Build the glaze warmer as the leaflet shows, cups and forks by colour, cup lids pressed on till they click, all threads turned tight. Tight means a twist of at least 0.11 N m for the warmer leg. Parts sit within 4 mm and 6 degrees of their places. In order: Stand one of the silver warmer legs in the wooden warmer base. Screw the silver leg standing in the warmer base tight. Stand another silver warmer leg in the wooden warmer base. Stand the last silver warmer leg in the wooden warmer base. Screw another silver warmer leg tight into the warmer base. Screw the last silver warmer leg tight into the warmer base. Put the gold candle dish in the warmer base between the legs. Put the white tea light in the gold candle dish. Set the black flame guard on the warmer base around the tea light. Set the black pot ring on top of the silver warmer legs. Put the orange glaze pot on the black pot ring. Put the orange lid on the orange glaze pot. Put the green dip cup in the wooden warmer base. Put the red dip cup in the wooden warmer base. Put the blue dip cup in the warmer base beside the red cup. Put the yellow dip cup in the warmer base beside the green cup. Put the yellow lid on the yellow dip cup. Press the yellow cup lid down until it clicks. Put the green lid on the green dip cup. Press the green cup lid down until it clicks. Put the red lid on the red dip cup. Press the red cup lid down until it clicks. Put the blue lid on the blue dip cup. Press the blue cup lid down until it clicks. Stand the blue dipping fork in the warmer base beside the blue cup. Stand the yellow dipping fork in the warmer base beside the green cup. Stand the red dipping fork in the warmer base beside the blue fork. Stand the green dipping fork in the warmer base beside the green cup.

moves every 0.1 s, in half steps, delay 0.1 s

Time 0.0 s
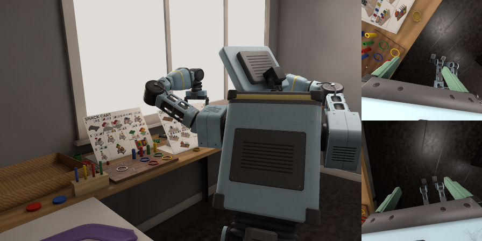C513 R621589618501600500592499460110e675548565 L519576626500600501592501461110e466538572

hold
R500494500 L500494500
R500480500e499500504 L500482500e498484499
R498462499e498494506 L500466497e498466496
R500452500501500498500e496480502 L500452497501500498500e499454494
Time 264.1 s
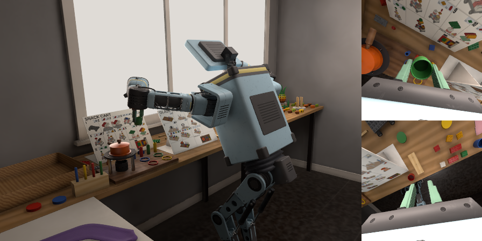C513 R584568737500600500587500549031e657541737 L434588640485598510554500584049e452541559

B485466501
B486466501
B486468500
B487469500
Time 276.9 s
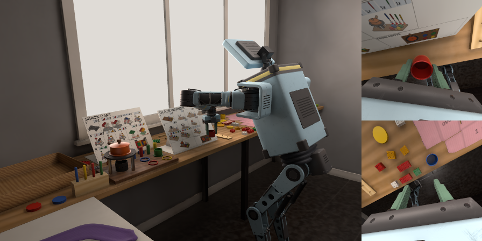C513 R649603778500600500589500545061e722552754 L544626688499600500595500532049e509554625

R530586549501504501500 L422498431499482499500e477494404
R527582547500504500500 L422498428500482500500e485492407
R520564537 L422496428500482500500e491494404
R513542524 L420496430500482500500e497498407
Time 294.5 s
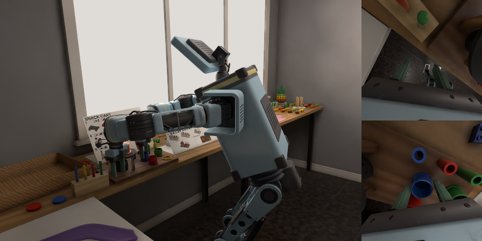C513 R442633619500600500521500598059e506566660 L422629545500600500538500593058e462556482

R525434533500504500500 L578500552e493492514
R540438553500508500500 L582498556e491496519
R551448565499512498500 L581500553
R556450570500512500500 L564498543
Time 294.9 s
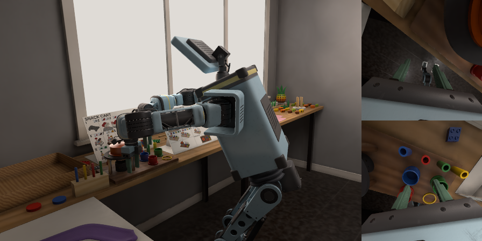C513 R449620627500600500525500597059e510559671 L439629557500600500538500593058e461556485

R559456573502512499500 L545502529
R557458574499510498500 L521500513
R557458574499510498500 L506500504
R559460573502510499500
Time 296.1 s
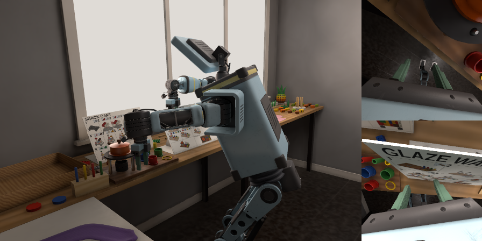C513 R487592676500600499548500588059e553545712 L447629562500600500538500593058e459556488

R557460574502510499500
R554462571500508500500e570490516
R549464564500508500500
R540472548501508497500
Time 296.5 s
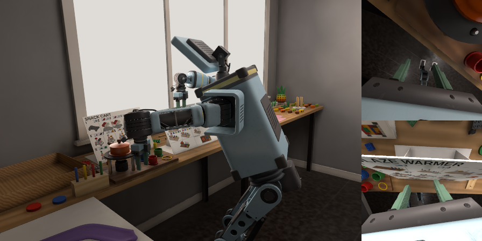C513 R500583691500600500554500584059e569543717 L447629562500600500538500593058e459556488

R527482532
R511492517500502500500
R502498506
hold
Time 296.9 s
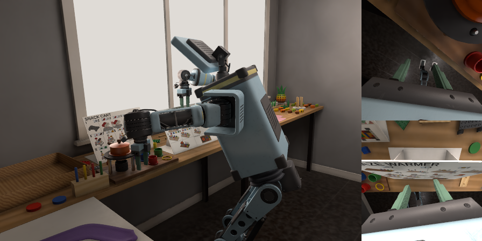C513 R505580697500600500556500583059e577543718 L447629562500600500538500593058e459556488

R500500500
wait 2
B499498500
B498496500
B497495500
B497493500
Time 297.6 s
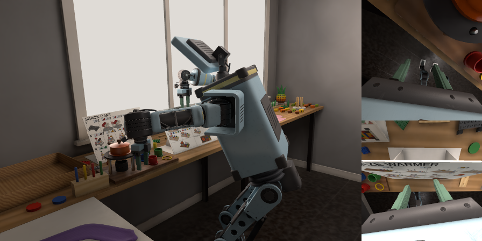C513 R505580698500600500556500583059e578543719 L447629562500600500538500593058e460556489

B496492500
B495490500
B495489500
B494487500
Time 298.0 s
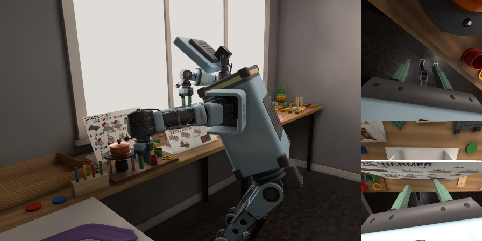C513 R508580700500600500556500583059e581543721 L450629565500600500538500593058e463556491

B493486500
B493484500
B492483500
B491482499
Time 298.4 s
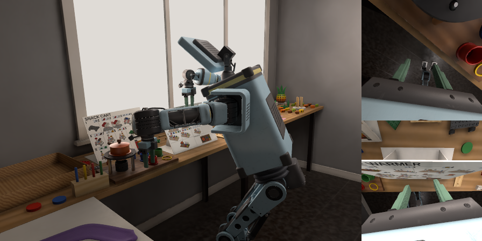C513 R513580705500600500556500583059e586543726 L455629570500600500538500593058e468556496

B491481499
B490479500
B489477500
B489476500
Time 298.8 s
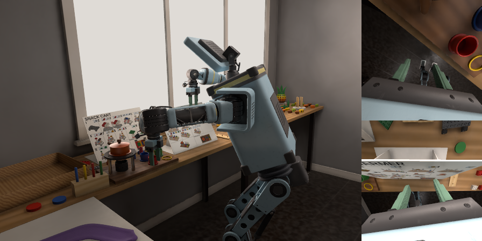C513 R520580711500600500556500583059e593543732 L462629576500600500538500593058e475556502

B489475500
B488474500
B487473499
B486472499
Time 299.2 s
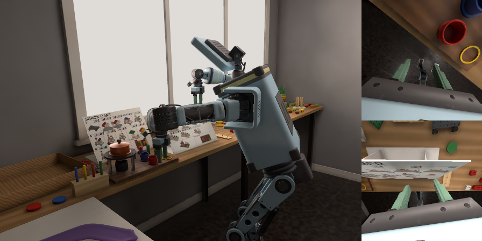C513 R529580720500600500556500583059e602543740 L471629584500600500538500593058e484556510

B486471500
B486470500
B485469500
B484467500
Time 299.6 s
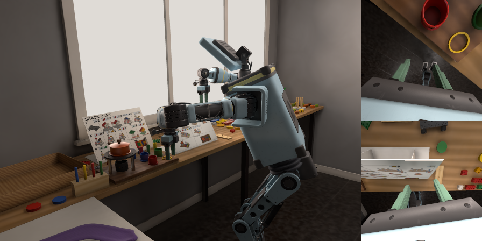C513 R540580729500600500557500582059e613543750 L482629594500600500538500593058e494556520

B484466499
B484466499
B484465500
B483465500
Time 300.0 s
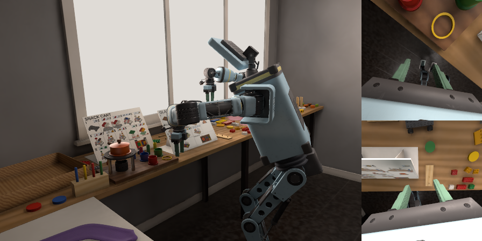C513 R553580740500600500557500582059e625543760 L494629605500600500538500592058e506556531

B483464499
B482463499
B482462500
B482462500
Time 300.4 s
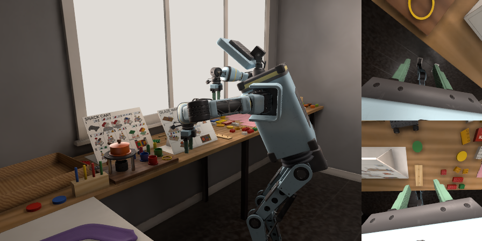C513 R566580752500600500557500582059e639543772 L507629617500600500538500592058e519556543

B482462500
B482461499
B481460499
B481460499
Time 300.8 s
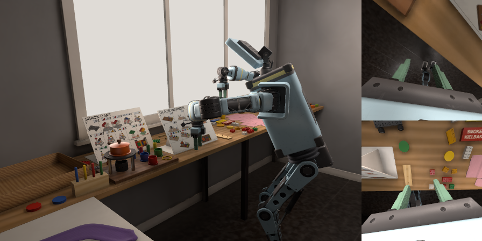C513 R580580764500600500557500582059e653543785 L521629629500600500538500592058e533556555

B481460500
B481460500
B481460500
B481459499
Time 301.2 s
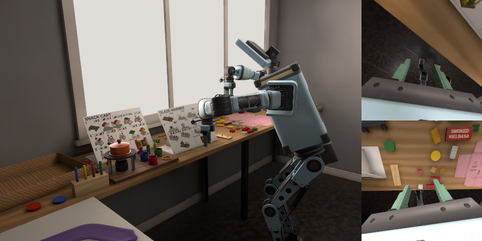C513 R596580777500600500557500582059e668543798 L536629642500600500538500592058e548556568

B480459499
B480459500
B481459500
B481459499
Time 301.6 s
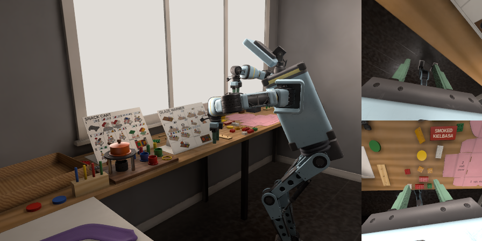C513 R611580791500600500557500582059e683543811 L552629656500600500538500592058e563556582

B481460499
B481460500
B481460500
B481461499
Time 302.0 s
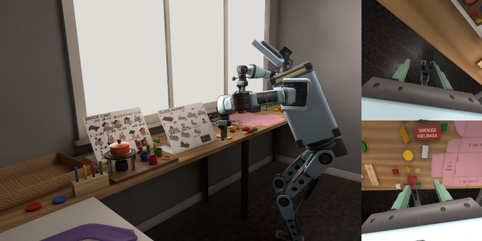C513 R626580804500600500557500582059e698543824 L566629669500600500539500592058e578556595

B481461499
B482461500
B482462500
B482463499
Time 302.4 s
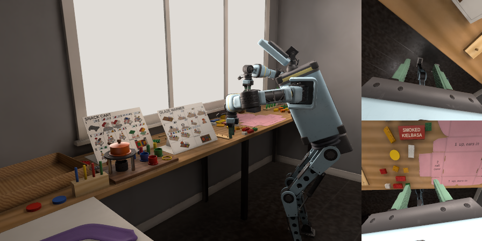C513 R641580816500600500557500582059e713543836 L581629682500600500539500592058e592556608

B482463499
B483464500
B483464500
B484465500
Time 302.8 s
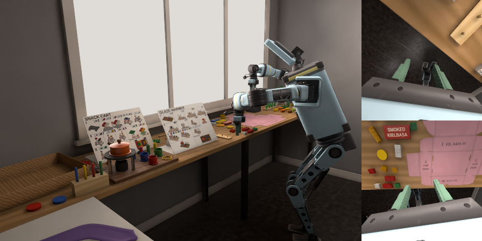C513 R655580828500600500557500582059e727543848 L595629694500600500539500592058e606556620

B484466500
B485467499
B485468499
B485469500
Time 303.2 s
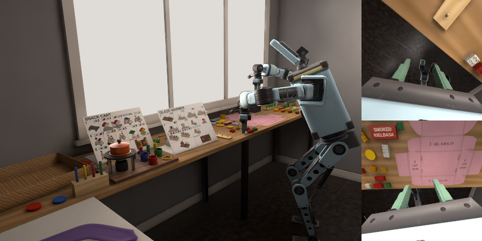C513 R667580839500600500558500582059e740543859 L607629705500600500539500592058e618556631

B485470500
B486471500
B487472499
B487473499
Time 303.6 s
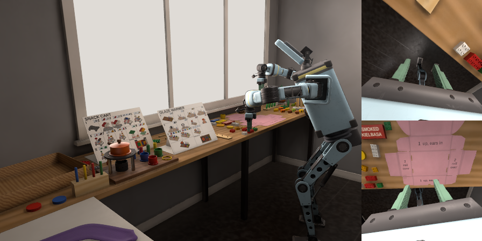C513 R679580849500600500558500582059e751543869 L619629714500600500539500592058e630556640

B488475500
B489476500
B489477500
B489478500
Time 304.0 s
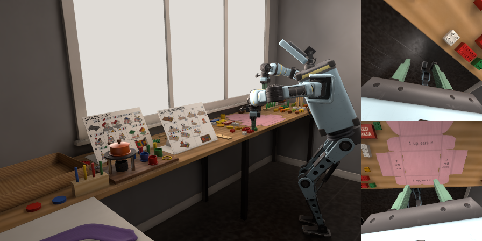C513 R688580857500600500558500582059e761543877 L628629723500600500539500592058e639556649

B490479500
B491480499
B492482499
B492484500
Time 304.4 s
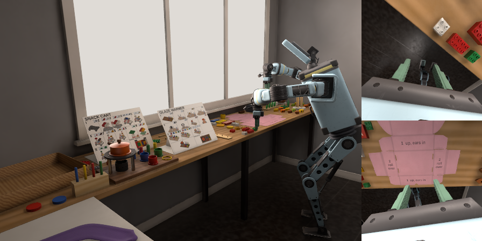C513 R696580864500600500558500582059e769543884 L636629730500600500539500592058e647556656

B493485500
B493486500
B494487500
B495489500
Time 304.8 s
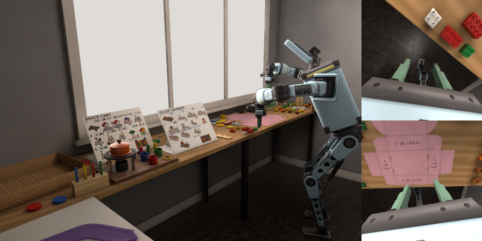C513 R702580869500600500558500582059e775543888 L642629735500600500539500592058e652556661

B496491500
B496492500
B497494500
B498495500
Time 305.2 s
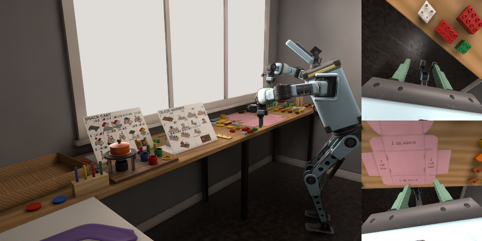C513 R706580872500600500558500582059e778543892 L645629738500600500539500592058e656556664

B499497500
B499498500
B502498500
B510496500
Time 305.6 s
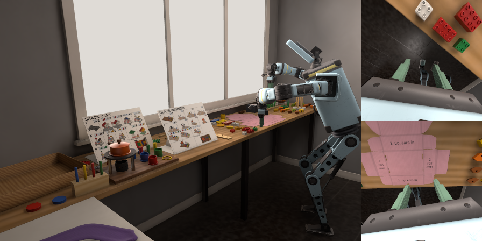C513 R707580873500600500558500582059e780543893 L646629739500600500539500592058e657556665

B522491500
B534486500
B544481500
B552478500
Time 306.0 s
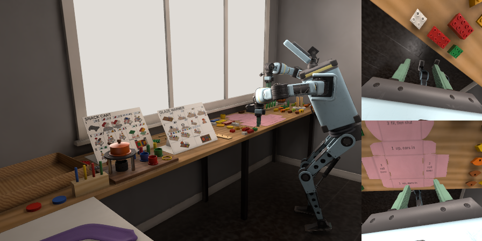C513 R701579879500600500558500582059e773543899 L640629745500600500539500592058e651556672

B556476500
B557476500
B556477500
B552479500
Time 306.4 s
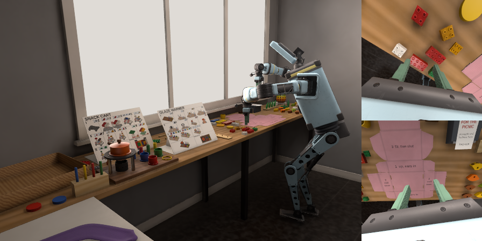C513 R683580899500600500558500582059e756543919 L622629765500600500539500592058e633556691

B545481500
B536484500
B525489500
B513495500
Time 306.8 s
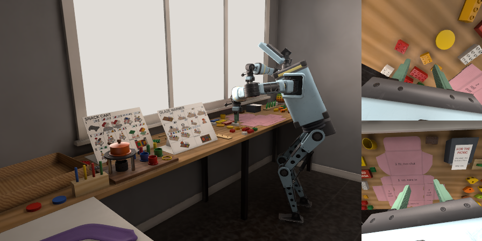C513 R667580916500600500558500582059e740543935 L607629781500600500539500592058e618556707

hold
hold
hold
hold
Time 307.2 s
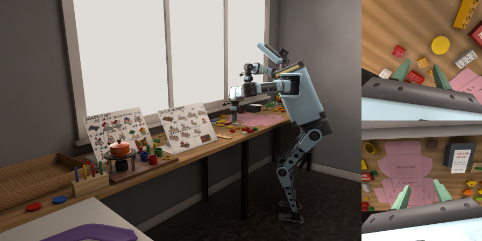C513 R665580917500600500558500582059e738543937 L605629783500600500539500592058e616556709

hold
hold
hold
L495504518500498500505
